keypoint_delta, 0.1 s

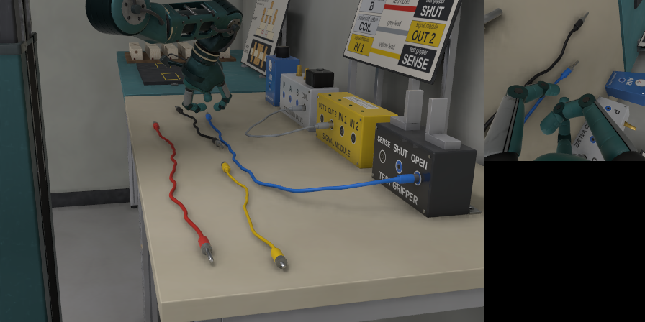R -76 273 1366, 7 75 66, 77 -46 44, 23, tips 0 -17 145, -19 -11 99, -17 10 153. Base. Camera 1145, 0 29 96, 100 -1 0

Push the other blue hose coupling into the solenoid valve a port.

R500506502497502499504498502t500500501i500500500m500500500
